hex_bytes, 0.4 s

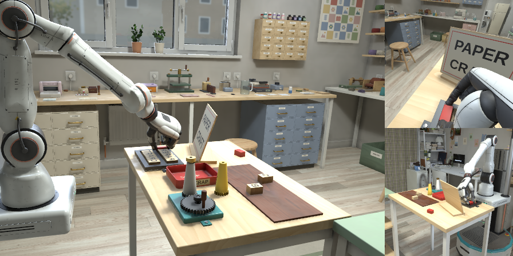R -110 396 1288, -18 88 44, 94 2 34, 20, tips 21 38 176, 22 94 177, 9 64 89, -15 60 80, -31 60 72. Camera 435, 1 24 97, 100 -3 0

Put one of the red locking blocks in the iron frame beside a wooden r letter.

80D8067FB800800800D378007188367E88DC83280080080C800800800800800800
